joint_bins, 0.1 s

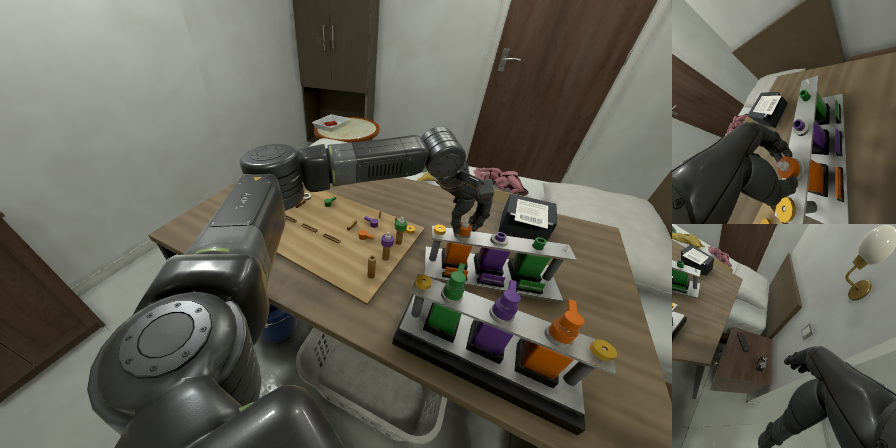R joints 14 119 15 122 107 -67 38, 365 -334 1191, 0 0 -100, 100 0 0, 96, tips 15 -12 123, 21 106 124, 4 106 125, -13 107 122, -28 104 102. L joints 89 56 -84 86 77 -57 18, 589 311 983, 0 1 -100, -97 26 0, 26, tips 15 -26 124, 24 -67 126, 6 -67 126, -9 -40 60, -21 -39 54. Torso joints 296. Base. Head 54 37. Camera 62 71 1399, 45 65 -62, 81 -59 -3

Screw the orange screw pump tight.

128 128 128 128 128 128 128 255 128 128 128 128 128 128 128 128 128 128 128 128 128 128 128 124 123 135 112 153 120 78 29 128 128 128 128 128 128 128 128 128 128 128 128 128 128 128 128 128 128 128 128 128
